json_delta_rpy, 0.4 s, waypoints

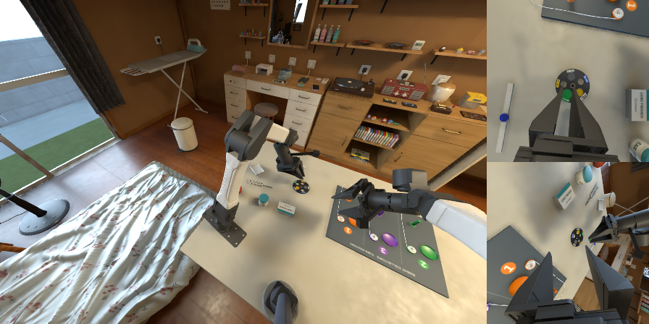R 346 -6 128, 9 71 -70, 11 69 72, 60. L 446 165 61, 12 -50 -86, -99 -16 -5, 17. Camera -99 53 647, 53 46 -71, 66 -75 0

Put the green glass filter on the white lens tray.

{"right": {"position": {"x": -0.1, "y": 0.2, "z": -0.1}}, "left": {"position": {"x": -24.4, "y": 153.4, "z": -0.9}, "rotation": {"roll": -3.7, "pitch": 0.4, "yaw": 23.0}, "grip": 0.21}}
